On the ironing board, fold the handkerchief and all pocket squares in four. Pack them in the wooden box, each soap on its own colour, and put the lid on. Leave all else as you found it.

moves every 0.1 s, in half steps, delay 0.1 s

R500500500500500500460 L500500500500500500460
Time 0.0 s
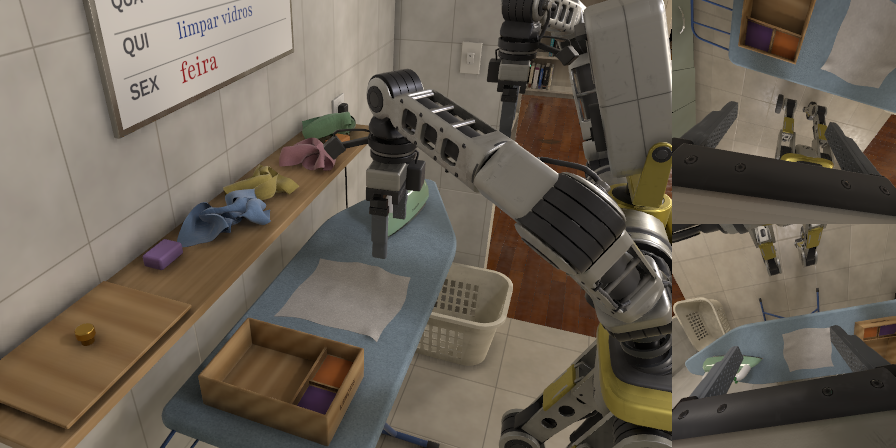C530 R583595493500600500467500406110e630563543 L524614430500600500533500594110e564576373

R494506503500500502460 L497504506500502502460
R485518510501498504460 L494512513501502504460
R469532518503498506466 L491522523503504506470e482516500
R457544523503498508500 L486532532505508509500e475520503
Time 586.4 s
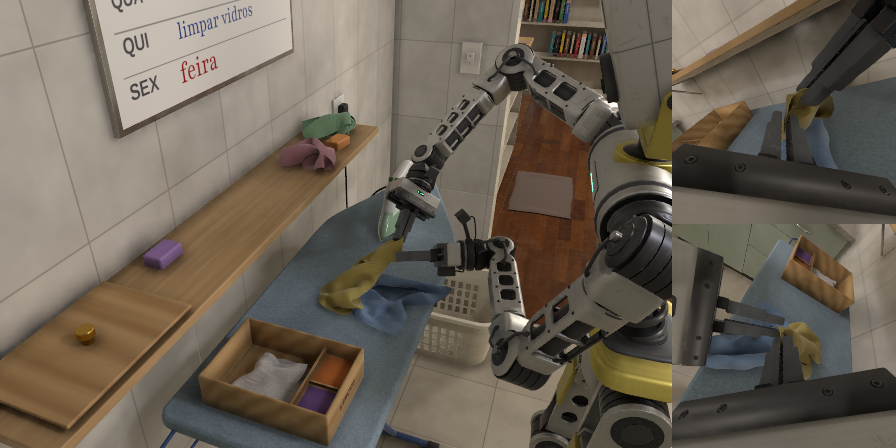C530 R536664508463556426419442496002e608587569 L534669500400506507509558581007e581673425

L500500500500500500497
hold
hold
L500500500500500500505
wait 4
R500500500500500500520
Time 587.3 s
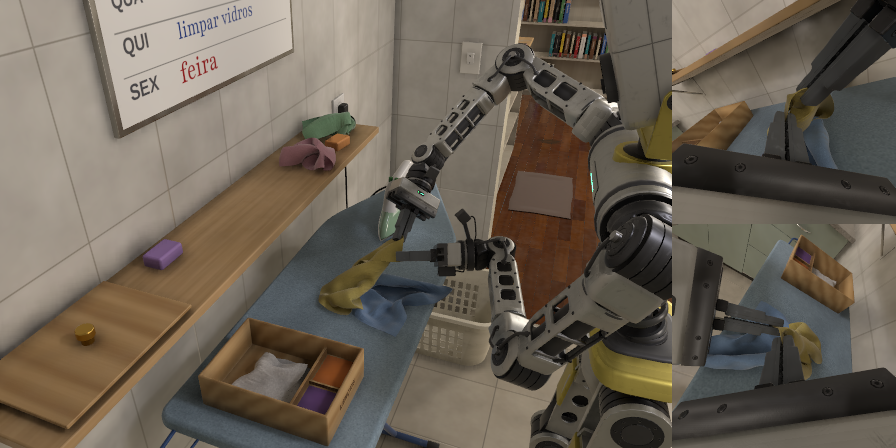C530 R536664508463556426419442496002e608587569 L535669500400506507509558581002e581673425

hold
hold
hold
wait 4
R498496502498502500500
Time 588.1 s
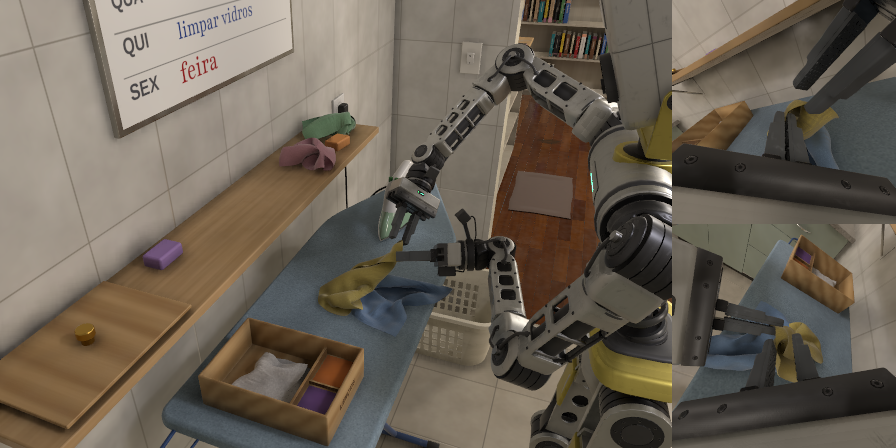C530 R536664508463556426419442496022e608587569 L535669500400506507509558581002e581673425

R494490503498506502500
R487482506496514501500
R480474512492520503500
R478468515490522503500
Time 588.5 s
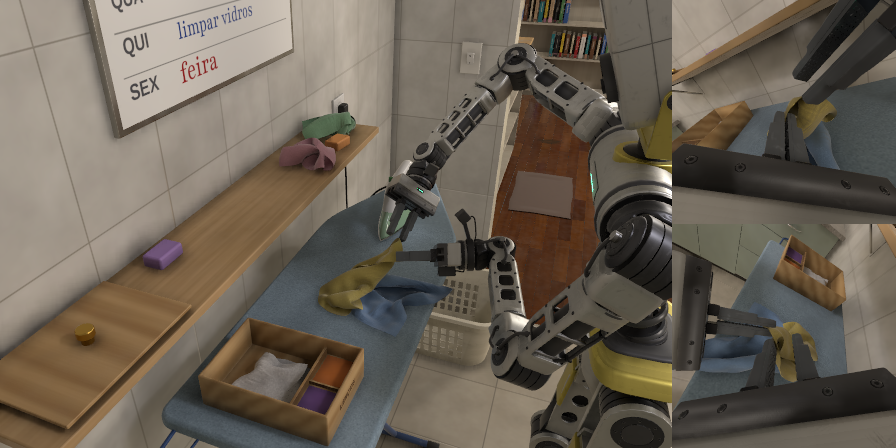C530 R534662509457554428419441504022e609587570 L535669500400506507509558581002e581673425

R478466517490524503500
R477466519490526503500
R481466522490528503500
R483466522490528501500
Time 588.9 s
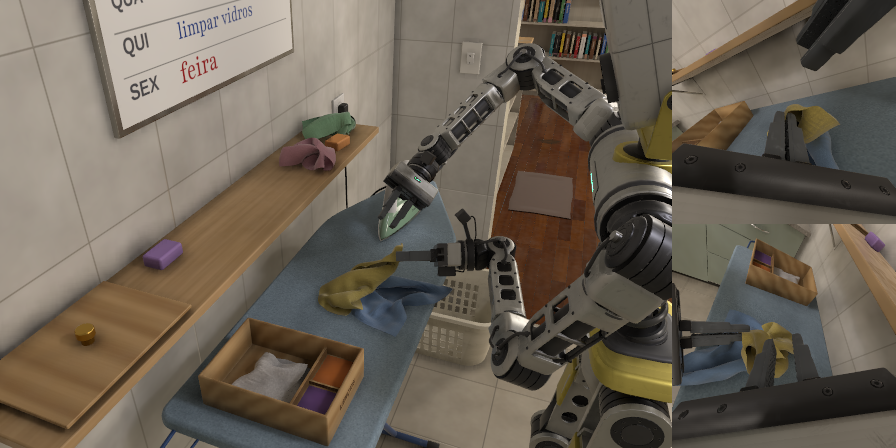C530 R529654513443547433423440523022e615588573 L535669500400506507509558581002e581673425

R485466524488526500500
R488468527488526498500
R492470527488526496500
R496472528488526496500
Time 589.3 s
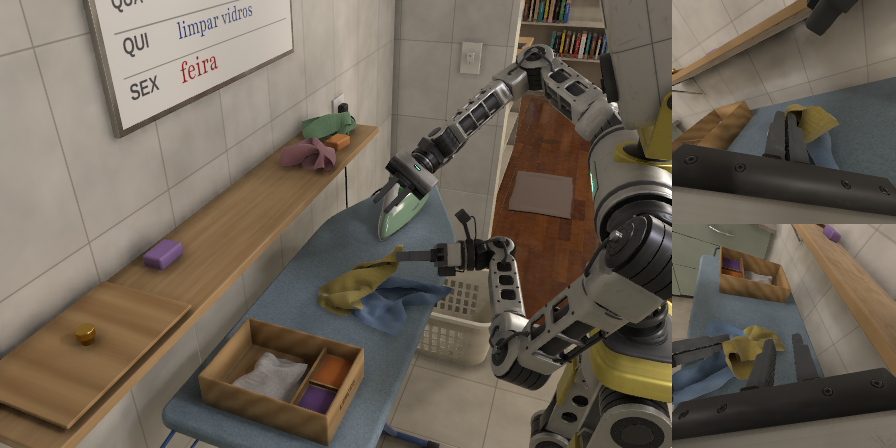C530 R527647519430543442430444543022e622589576 L535669500400506507509558581002e581673425

R500474528489526494500
R502474529487526492500
R504478529487524492500
R509480527487524492500
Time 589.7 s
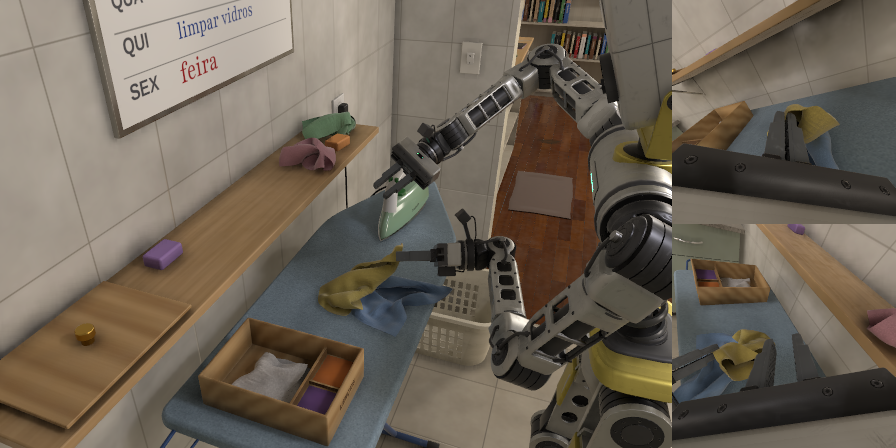C530 R527641525422541453438452561022e628589578 L535669500400505507509558581002e581673425

R513482526487522488500
R519484523486520486500
R524486519486520486500e530490500
R528488516484520484500e536496503
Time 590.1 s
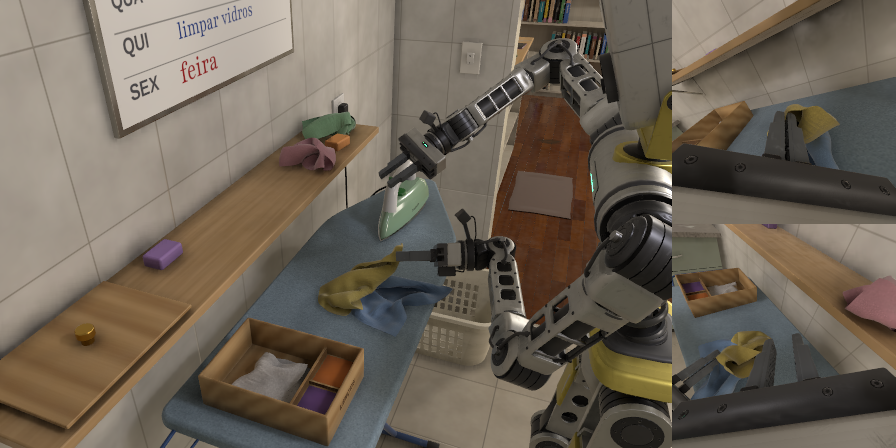C530 R530638530418544462445464576022e635586579 L535669500400505507509558581002e581673425

R533490512484518484500e538498503
R537492507484514482500e542506505 L500500500
R542494502483512480500e542516505
R547496494483508480500e542524505
